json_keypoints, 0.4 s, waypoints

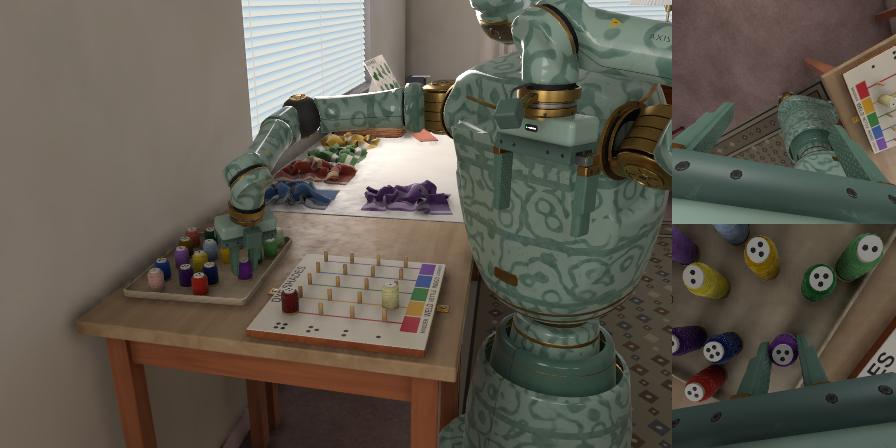R 576 -305 34, 0 -29 -96, -100 2 0, 29. L 406 271 276, 0 0 -100, 0 -100 0, 110. Base. Camera 968 746 524, -47 -81 -35, -86 51 -3
{"right": {"points": [576.1, -269.9, 148.2, 600.1, -305.7, 33.6, 551.0, -304.7, 33.5]}, "left": {"points": [406.0, 270.7, 396.2, 405.8, 205.9, 276.2, 405.5, 335.9, 276.3]}, "base": [0.0, 0.0, 0.000]}

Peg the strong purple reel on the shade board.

{"right": {"points": [571.7, -268.6, 162.9, 594.1, -304.2, 48.3, 549.1, -303.5, 48.1]}, "left": {"points": [406.3, 271.3, 396.2, 406.1, 206.4, 276.1, 405.7, 336.4, 276.2]}, "base": [-0.2, -0.3, 0.000]}
